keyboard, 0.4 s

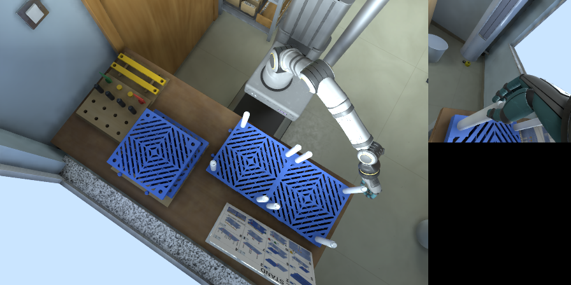R 582 1081 61, 5 99 -9, 43 -11 -90, 16, tips 13 23 105, 18 48 105, 4 55 107. Base. Camera 1264, 0 98 22, 100 1 0

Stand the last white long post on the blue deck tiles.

> r8 z11 thumb 0 -6 -1 index 0 10 0 middle 0 6 -1
